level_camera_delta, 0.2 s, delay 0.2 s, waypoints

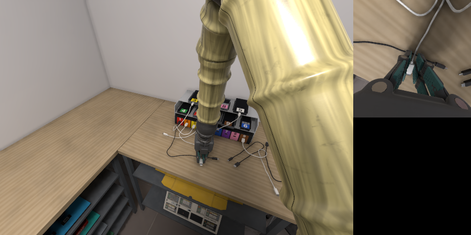R 123 625 484, 1 100 8, 100 0 -8, 15. Base. Head 1 38. Camera 647, 0 61 79, 100 0 0

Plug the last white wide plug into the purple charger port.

R514435517500461500492 B500500500
